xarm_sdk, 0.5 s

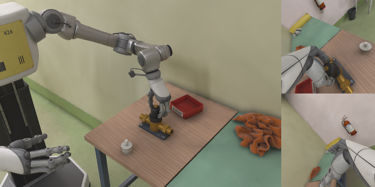R 677 -85 1130, -2 98 -18, 99 4 11, 104, tips 9 -10 133, 25 112 135, 7 113 135, -11 113 131. L 563 422 913, -21 1 -98, -98 5 21, 53, tips 13 -16 134, 25 -85 135, 7 -86 135, -11 -43 72. Base. Camera 1276 -285 1665, -63 55 -55, 67 74 -3
right.set_servo_cartesian([677.4, -85.4, 1129.5, 148.9, -77.6, 122.7])
right.set_gripper_position(850)
right.move_thumb(8.8, -9.9, 133.1)
right.move_index(24.9, 112.2, 134.9)
right.move_middle(6.5, 112.7, 135.3)
right.move_ring(-11.4, 113.1, 131.3)
left.set_servo_cartesian([562.9, 421.9, 913.3, 168.0, -0.2, -92.7])
left.set_gripper_position(433)
left.move_thumb(13.0, -16.4, 134.0)
left.move_index(25.5, -85.4, 135.5)
left.move_middle(7.1, -85.5, 135.0)
left.move_ring(-11.0, -43.5, 71.6)
base.move(0.0, 0.0, 0.0)

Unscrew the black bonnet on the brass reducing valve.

right.set_servo_cartesian([677.5, -85.4, 1129.4, 148.5, -77.7, 123.0])
left.set_servo_cartesian([562.9, 421.9, 913.5, 167.9, 0.0, -92.7])
left.set_gripper_position(191)
left.move_thumb(16.3, -48.1, 126.3)
left.move_index(24.2, -64.7, 132.3)
left.move_middle(6.1, -66.7, 130.9)
left.move_ring(-11.0, -43.5, 69.1)
